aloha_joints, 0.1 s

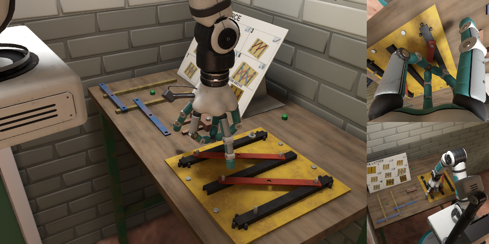R joints 6 36 126 2 17 -12, 460 -37 71, 1 1 -100, 100 7 1, 15, tips 0 -15 133, 92 -30 144, 9 12 132, -9 13 133, -91 -29 144. Torso joints 770. Base. Camera 40 -538 512, 48 71 -52, 83 -56 0
[0.099, 0.636, 2.204, 0.031, 0.294, -0.203, 0.09, 0.000, -0.015, 0.133, 0.092, -0.030, 0.144, 0.009, 0.012, 0.132, -0.009, 0.013, 0.133, -0.091, -0.029, 0.144, 0.770, 0.000, 0.000, 0.000]

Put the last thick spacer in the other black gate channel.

[0.228, 0.636, 2.205, 0.003, 0.299, -0.349, 0.00, 0.000, -0.010, 0.129, 0.091, -0.029, 0.145, 0.006, 0.008, 0.129, -0.006, 0.008, 0.129, -0.089, -0.029, 0.145, 0.770, 0.000, 0.000, 0.000]
